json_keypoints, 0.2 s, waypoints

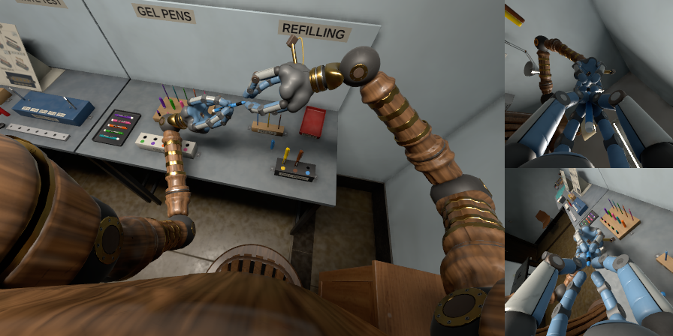R 559 116 342, 0 87 -50, 0 -50 -87, 21, tips 0 -20 179, 21 0 178, 0 20 179, -20 0 179. L 560 202 292, 0 -87 50, 100 -1 -1, 6, tips 0 13 178, 13 1 179, 0 -13 179, -13 0 179. Camera 100 14 772, 47 10 -87, 22 -98 0
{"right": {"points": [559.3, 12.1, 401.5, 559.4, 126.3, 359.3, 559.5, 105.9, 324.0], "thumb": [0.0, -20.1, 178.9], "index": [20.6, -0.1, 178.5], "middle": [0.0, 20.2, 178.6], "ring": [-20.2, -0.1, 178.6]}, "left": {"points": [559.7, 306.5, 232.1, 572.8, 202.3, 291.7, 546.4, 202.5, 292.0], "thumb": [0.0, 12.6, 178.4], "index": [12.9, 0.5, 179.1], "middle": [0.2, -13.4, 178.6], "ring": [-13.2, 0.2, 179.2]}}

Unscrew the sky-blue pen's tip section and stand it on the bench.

{"right": {"points": [559.0, 26.8, 390.9, 559.4, 141.5, 350.1, 559.7, 121.3, 314.0], "index": [20.7, -0.1, 178.5], "middle": [0.0, 20.2, 178.7], "ring": [-20.4, -0.1, 178.6]}, "left": {"points": [559.9, 306.8, 232.1, 569.8, 202.6, 291.6, 549.8, 202.7, 291.9], "thumb": [0.0, 6.3, 175.1], "index": [1.7, 0.0, 173.0], "middle": [0.8, -2.5, 172.3], "ring": [0.5, 0.3, 171.4]}}
